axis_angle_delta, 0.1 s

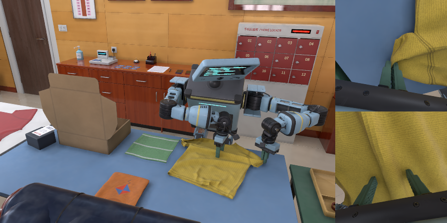R 404 94 778, 0 0 -100, 98 -20 0, 65. L 408 328 781, 1 0 -100, -57 -82 -1, 4. Base. Camera 1572 163 1536, -87 -28 -41, -32 95 1

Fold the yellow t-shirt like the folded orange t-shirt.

right position: 0.0 0.0 -0.2
left position: 0.0 0.0 0.0; rotation: -0.01 0.32 0.95 0.2; gripper: 0.0
base: 0.0 0.0 0.0
